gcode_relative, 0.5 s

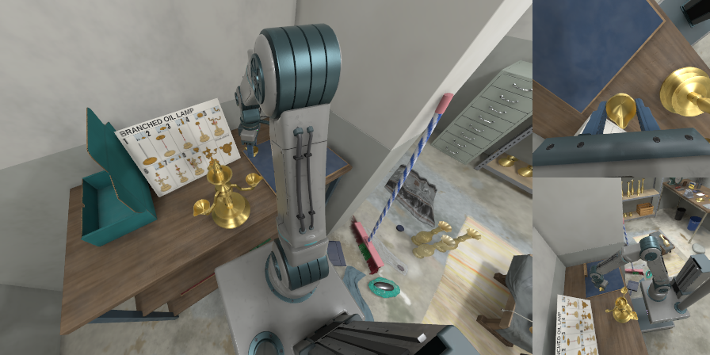R 504 -57 173, 1 0 -100, -81 58 -1, 45. Base. Head -25 52. Camera -8 118 678, 56 -26 -79, -42 -91 0

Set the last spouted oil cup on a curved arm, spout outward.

G91 G1 X-5.3 Y130.3 Z47.5 A-0.2 B-0.2 C-31.2 S34.6
